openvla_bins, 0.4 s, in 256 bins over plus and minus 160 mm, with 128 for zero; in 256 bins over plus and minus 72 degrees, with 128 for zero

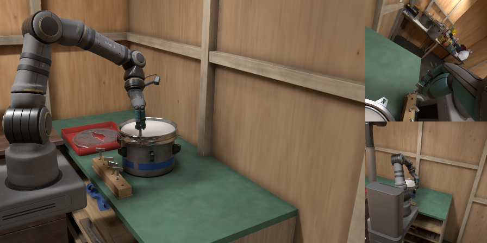R -135 12 1189, 1 95 32, 12 31 -94, 2, tips 12 31 104, 21 45 106, 5 47 105. Base. Camera 618, 2 -95 -32

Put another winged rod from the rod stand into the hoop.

143 127 152 127 110 118 0 128 128 128 128 128 128 128 128 128 128 128 128
